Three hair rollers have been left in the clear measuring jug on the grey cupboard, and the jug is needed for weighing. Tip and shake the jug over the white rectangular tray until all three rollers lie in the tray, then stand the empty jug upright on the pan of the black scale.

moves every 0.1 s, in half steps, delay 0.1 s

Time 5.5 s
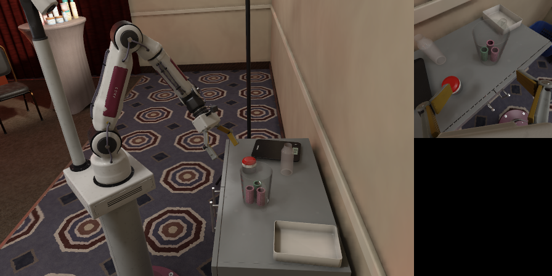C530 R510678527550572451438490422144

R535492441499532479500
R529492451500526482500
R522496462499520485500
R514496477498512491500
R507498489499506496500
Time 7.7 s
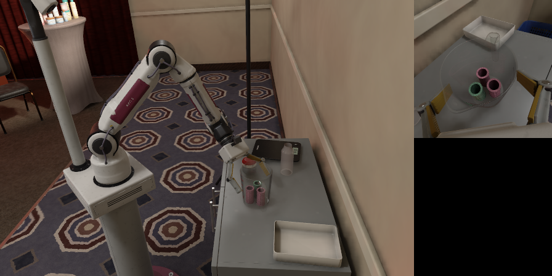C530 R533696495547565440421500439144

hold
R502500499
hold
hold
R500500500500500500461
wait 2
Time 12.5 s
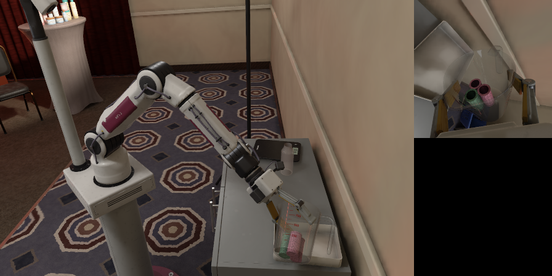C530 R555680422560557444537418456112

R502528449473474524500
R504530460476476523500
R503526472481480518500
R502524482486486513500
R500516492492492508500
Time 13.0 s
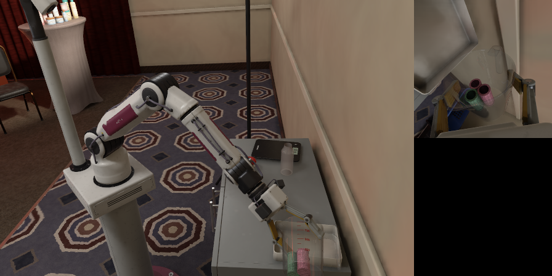C530 R556687412560558445557421479112

hold
hold
hold
R501498504491500502500
R502498509483500504500
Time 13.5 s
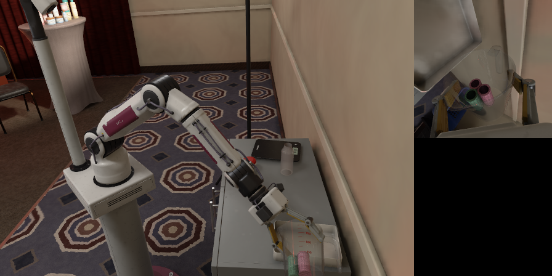C530 R556688411560558445560422482112

R502498515474500506500
R502498515472500505500
R500494506472500505500
R500492498474500506500
R502494509476500504500
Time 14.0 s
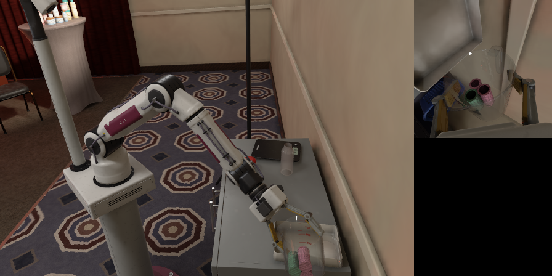C530 R556688413558549435563422497112

R504496524481500503500
R502494517483500504500
R500490500484500504500
R500494500485500502500
R504498517485500502500
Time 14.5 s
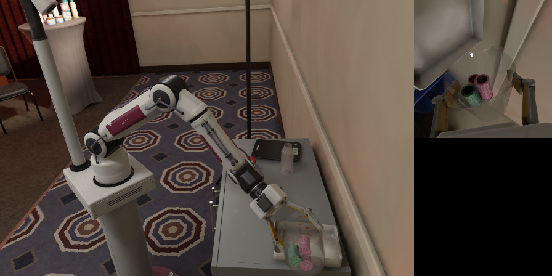C530 R557686415556542429566425508112

R502496515487500503500
R500492500487502503500
R500492500489502501500
R504500516489500501500
R503496513489500501500
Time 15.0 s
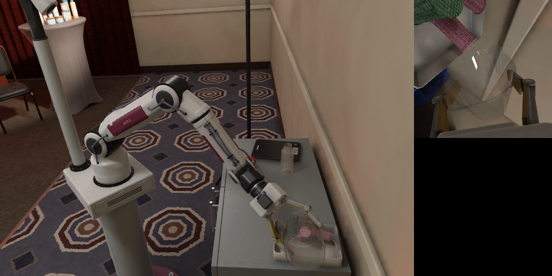C530 R557685417555536425567427515112

R500492498489500503500
R500494500489500501500
R503500513489500501500
R502500515491500502500
R500494500491500502500
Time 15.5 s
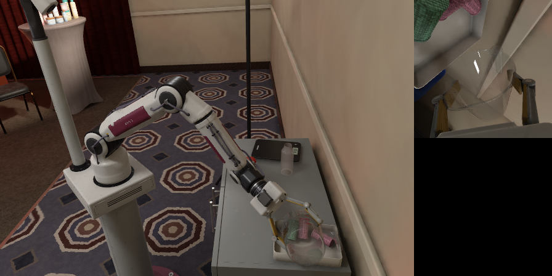C530 R558685419555530422568430521112

R499494498
R501500504496500501500
hold
R500504506
hold
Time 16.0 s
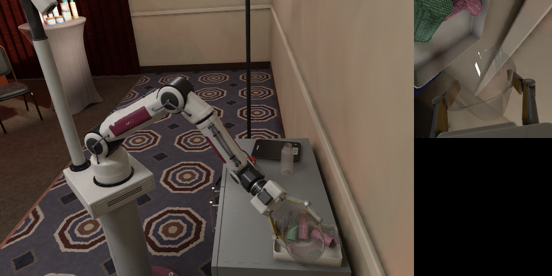C530 R558684420554528421569431523112

hold
hold
R502490507501500496500
R505478514504500493500
R509464529507498487500
R513458540511498482500
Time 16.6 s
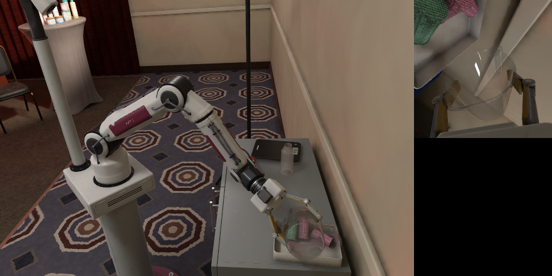C530 R558683421555528421567429522112

R517454556516498477500
R519452566519498474500
R521448581523496473500
R521448590526494471500
R524448603528494470500
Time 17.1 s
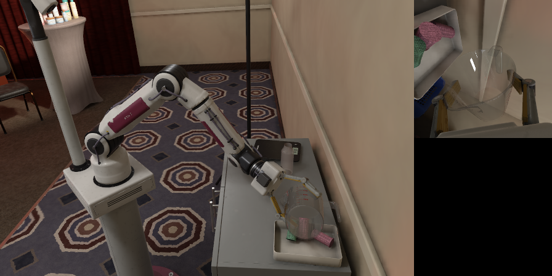C530 R562672435562528426552416512112

R522448609531492468500
R524448617532492469500
R522450619534490469500
R523452625534490469500
R520454627534488469500
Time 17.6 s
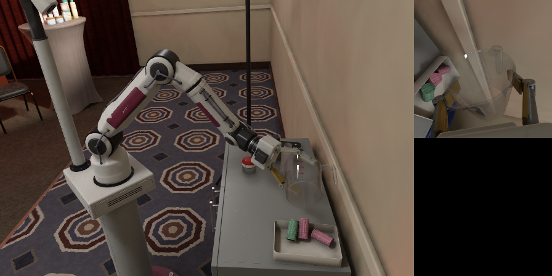C530 R567661460572528437531405493112

R519454630534486471500
R517456630535486474500
R515458631537486474500
R512462633539486477500
R512464635539484477500
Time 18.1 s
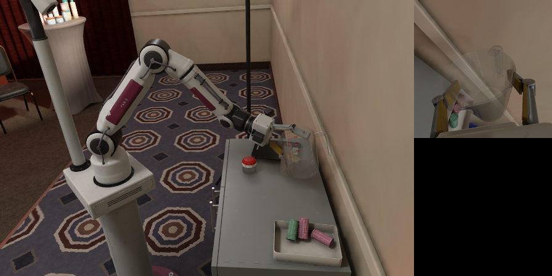C530 R571652488584527452512406468112

R509468636538484479500
R509472636540484481500
R507474638541484483500
R506478635541484483500
R503486637543484486500
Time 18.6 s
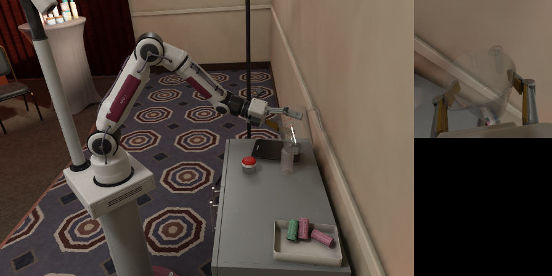C530 R573645518592526470504419442112

R500492632542486488500
R499498630543486492500
R498506625543486494500
R497516621544486498500
R493528612543488502500
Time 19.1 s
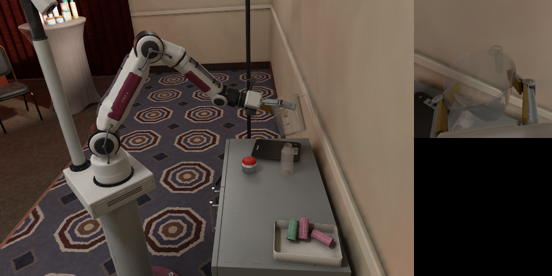C530 R573644547596525488505442419112

R490538605542492506500
R489552592539494508500
R489562584537496509500
R489574569534498513500
R489580561533500516500
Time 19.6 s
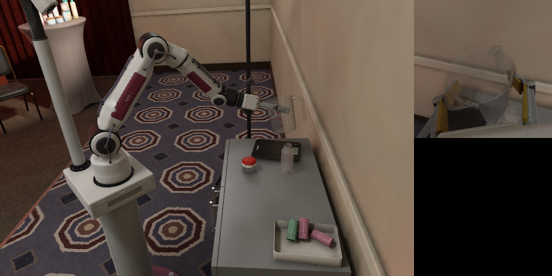C530 R571655568595531501512470405112

R488584549531502518500
R488584540527502517500
R486582530521504515500
R488574522517504515500
R490560514514504512500
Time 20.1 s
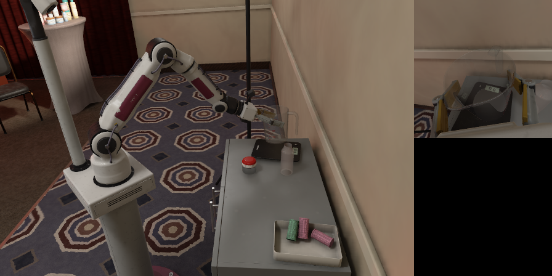C530 R569673578591542507512492401112

R493546511510504509500
R495526505
R497512503503500503500
hold
hold
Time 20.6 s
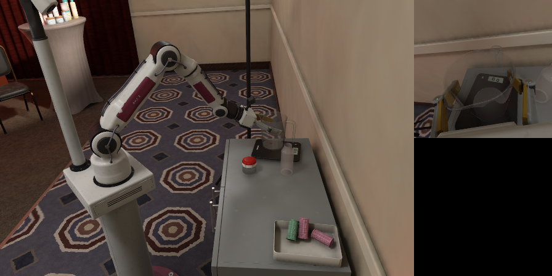C530 R567681580588546508510498401112

hold
R500508498
R500518498
R500530500
R500530500
R500526500
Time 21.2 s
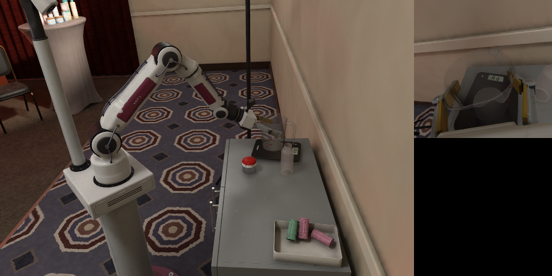C530 R568683580588546509511498401112

R500516500
R500508500
hold
hold
hold
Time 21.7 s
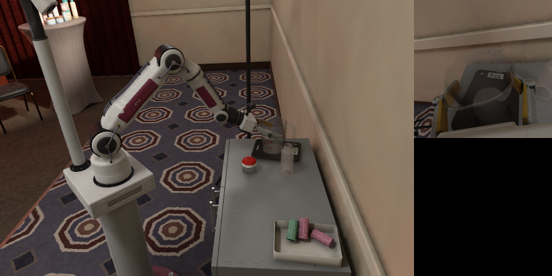C530 R568687580588546509511499401112

R500502500500500500532
hold
hold
hold
hold
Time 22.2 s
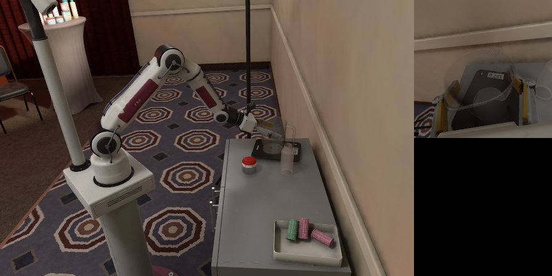C530 R568687580588546509511499401117

hold
R498498500
R488494499
R472486497
R444470494
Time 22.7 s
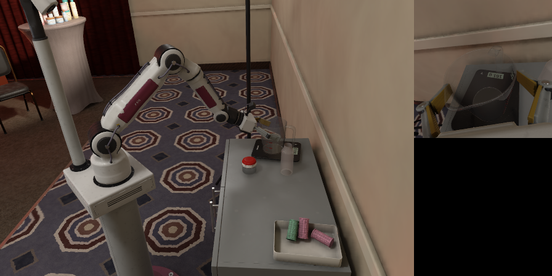C530 R567687580588546509511499401144

R418456492
R397446491
R389442489
R387440489
R389442489
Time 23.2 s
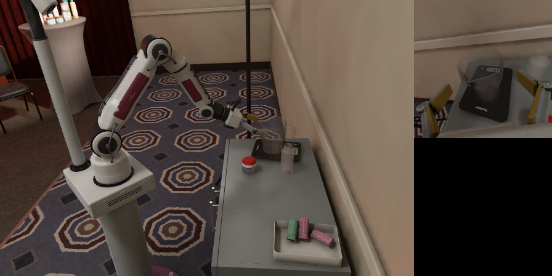C530 R550678578589546509511499401144

R409454492
R434466494
R466482496
R486492499
hold
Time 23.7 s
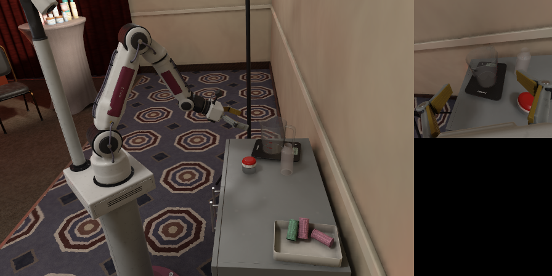C530 R531668577589546509511499401144

hold
hold
hold
hold
hold
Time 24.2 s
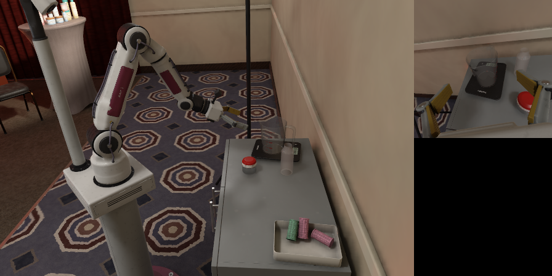C530 R531668577588546509511499401144

hold
hold
hold
hold
hold
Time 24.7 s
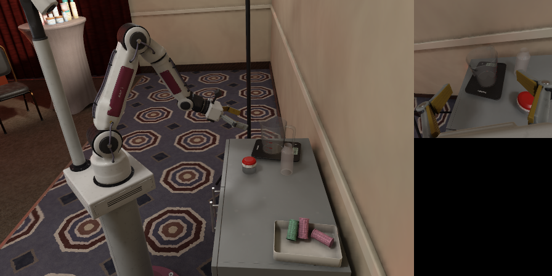C530 R531668577588546509511499401144

done
